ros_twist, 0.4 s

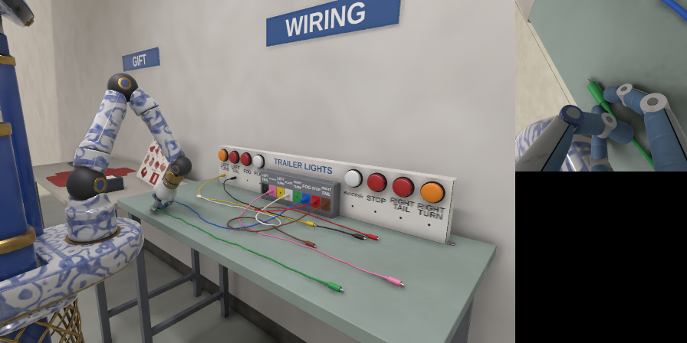R 334 70 14, -5 67 -74, 6 -74 -67, 20, tips 0 26 111, 14 4 145, -14 4 145. Base. Camera -343 -999 426, 76 61 -22, 62 -78 -1

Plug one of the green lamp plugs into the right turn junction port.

twist: {linear: {x: 0.000, y: 0.000, z: 0.000}, angular: {x: 0.00, y: 0.00, z: 0.00}}
gripper: {position: 0.009}
thumb: {thumb_x: 0.000, thumb_y: 0.000, thumb_z: 0.000}
index: {index_x: -0.070, index_y: -0.035, index_z: -0.047}
middle: {middle_x: 0.068, middle_y: -0.032, middle_z: -0.045}
cmd_vel: {linear: {x: 0.000, y: 0.000}, angular: {z: 0.000}}
